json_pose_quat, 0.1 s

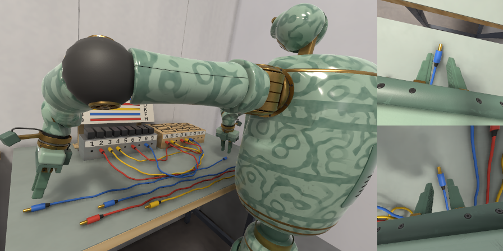R 370 -169 61, 5 -26 -96, -99 -16 -1, 27. L 379 613 59, 1 26 -96, 100 -3 0, 27. Base. Camera -158 632 378, 71 -67 -23, -65 -74 15
{"right": {"position": [0.370, -0.169, 0.061], "rotation": [0.084, 0.754, -0.643, 0.103], "gripper": 0.027}, "left": {"position": [0.379, 0.613, 0.059], "rotation": [0.091, -0.710, -0.691, -0.097], "gripper": 0.027}, "base": [0.000, 0.000, 0.000]}

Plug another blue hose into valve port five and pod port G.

{"right": {"position": [0.370, -0.170, 0.052], "rotation": [0.085, 0.755, -0.642, 0.103]}, "left": {"position": [0.378, 0.612, 0.052]}}
